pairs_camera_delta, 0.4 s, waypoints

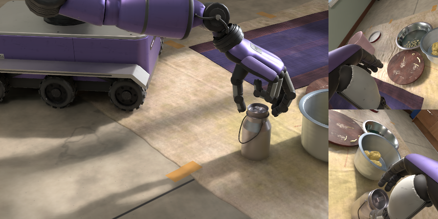R 297 -11 1709, 3 87 49, 99 4 -13, 77, tips 26 29 218, 42 132 219, 11 132 219, -17 72 106, -39 71 96. L 380 -462 1966, 2 87 49, -99 -5 13, 168, tips 26 18 216, 37 -182 218, 7 -183 219, -22 -184 213, -49 -181 180. Camera 1014, -3 -87 -49

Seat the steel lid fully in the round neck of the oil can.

R: position x=-1 y=-14 z=-8 grip=-1 thumb thumb_x=+0 thumb_y=+2 thumb_z=+0 index index_x=+0 index_y=+0 index_z=+0 middle middle_x=+0 middle_y=+1 middle_z=+0 ring ring_x=-1 ring_y=+0 ring_z=+6 little little_x=+2 little_y=-3 little_z=+7 | L: position x=+0 y=+0 z=+0
